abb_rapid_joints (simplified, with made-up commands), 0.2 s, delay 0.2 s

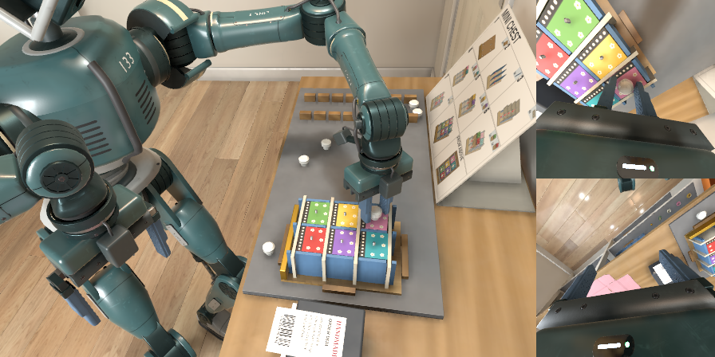R joints 111 52 -90 118 -70 99 -112, 373 -195 257, 0 0 -100, 0 100 0, 110. L joints 95 37 -102 83 -85 81 -162, 532 205 102, 1 0 -100, 46 89 0, 31. Torso joints 363. Base. Camera 749 -303 706, -50 54 -68, 79 60 -11
T_ROB_R: MoveAbsJ [111.2,52.0,-89.5,117.8,-70.3,98.9,-112.5], v10, fine, tool0;
T_ROB_R: g_MoveTo 110.0;
T_ROB_L: MoveAbsJ [94.8,37.4,-102.4,83.3,-85.1,80.6,-162.4], v10, fine, tool0;
T_ROB_L: g_MoveTo 31.4;
Set_torso [362.5];
Set_base [0.0,0.0,0.0];

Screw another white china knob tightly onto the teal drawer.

T_ROB_L: MoveAbsJ [97.4,37.8,-101.0,84.0,-83.5,83.9,-161.7], v150, fine, tool0;
T_ROB_L: g_MoveTo 36.1;
Set_base [-0.1,0.1,0.0];
